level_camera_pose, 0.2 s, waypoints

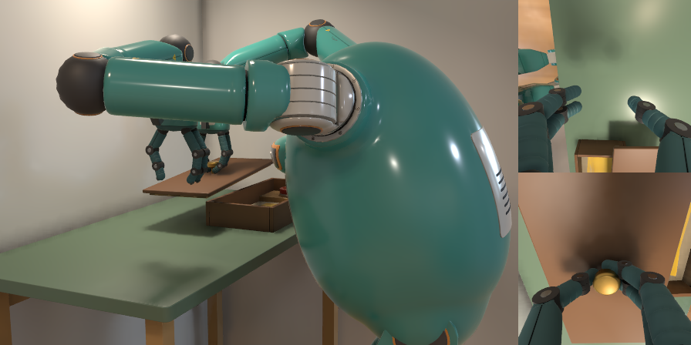R -118 250 1677, 0 100 0, 90 0 -43, 6, tips 0 -15 144, 12 5 144, -12 11 146. L -163 206 1292, 0 100 0, -90 0 44, 60, tips 0 39 145, 12 -38 146, -12 -38 146. Base. Camera 377, 0 16 99, 100 1 0
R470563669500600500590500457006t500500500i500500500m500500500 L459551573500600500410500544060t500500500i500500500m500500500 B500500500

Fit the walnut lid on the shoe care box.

R474562670500600499590499457000t500515493i500492497m500485494
